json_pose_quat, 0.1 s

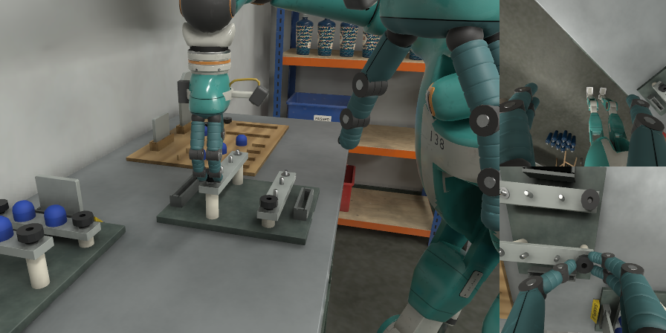R 536 -122 946, -1 -1 -100, 53 85 -1, 18, tips 0 -18 145, 12 16 146, -12 18 146. L 507 232 1077, 0 0 -100, 0 -100 0, 126, tips 0 75 145, 12 -74 147, -12 -74 147. Base. Camera 736 434 1180, -40 -84 -36, -91 42 2
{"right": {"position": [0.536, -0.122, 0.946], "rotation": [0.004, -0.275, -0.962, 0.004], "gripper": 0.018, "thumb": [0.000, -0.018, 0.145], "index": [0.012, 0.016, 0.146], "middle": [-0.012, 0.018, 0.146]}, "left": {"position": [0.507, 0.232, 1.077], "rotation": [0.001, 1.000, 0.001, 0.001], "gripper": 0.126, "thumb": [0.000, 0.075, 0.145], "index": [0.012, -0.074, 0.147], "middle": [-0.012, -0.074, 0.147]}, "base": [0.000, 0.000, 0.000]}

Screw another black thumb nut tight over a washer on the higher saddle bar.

{"right": {"position": [0.537, -0.121, 0.946], "rotation": [0.005, -0.510, -0.860, 0.003], "gripper": 0.003, "thumb": [0.000, 0.002, 0.137], "index": [0.012, 0.001, 0.140], "middle": [-0.012, 0.003, 0.141]}, "left": {"position": [0.508, 0.232, 1.076], "rotation": [0.000, 1.000, 0.001, 0.000]}}
